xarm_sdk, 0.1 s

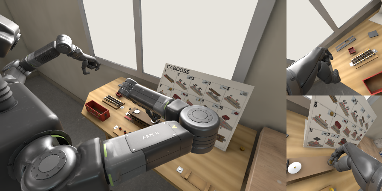R 463 -128 81, 2 -1 -100, 82 -57 2, 0, tips 7 42 122, 23 52 124, 6 54 122, -10 43 56, -22 42 51. L 447 327 198, 0 0 -100, -100 0 0, 23, tips 17 -20 106, 17 -74 107, 6 -44 74, -10 -40 66, -21 -39 59. Base. Camera 26 -451 586, 62 55 -56, 65 -76 -3
right.set_servo_cartesian([462.9, -127.5, 81.1, 179.0, -0.1, 55.1])
right.set_gripper_position(0)
right.move_thumb(7.2, 42.3, 121.9)
right.move_index(23.4, 51.7, 123.9)
right.move_middle(5.8, 53.7, 121.6)
right.move_ring(-10.0, 43.2, 55.9)
right.move_little(-22.0, 41.9, 50.9)
left.set_servo_cartesian([446.8, 326.6, 198.4, -179.8, -0.2, -90.0])
left.set_gripper_position(207)
left.move_thumb(16.7, -20.4, 106.5)
left.move_index(16.6, -73.7, 107.3)
left.move_middle(6.4, -43.8, 74.1)
left.move_ring(-9.7, -40.2, 66.3)
left.move_little(-21.2, -39.0, 59.4)
base.move(0.0, 0.0, 0.0)

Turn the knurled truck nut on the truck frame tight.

right.set_servo_cartesian([460.4, -128.4, 72.6, 179.7, 0.5, 54.8])
right.move_thumb(16.2, 49.3, 119.8)
right.move_index(22.2, 48.7, 122.8)
right.move_middle(5.7, 51.6, 122.6)
right.move_ring(-10.3, 42.8, 55.5)
right.move_little(-21.6, 41.9, 50.8)
left.set_servo_cartesian([448.5, 326.4, 197.8, -179.9, -0.2, -90.0])
left.set_gripper_position(209)
left.move_thumb(16.2, -19.8, 106.6)
left.move_index(16.6, -73.8, 107.3)
left.move_middle(6.4, -43.7, 73.7)
left.move_ring(-9.8, -40.5, 65.7)
left.move_little(-21.0, -39.0, 59.4)
base.move(-0.1, -0.2, 0.0)
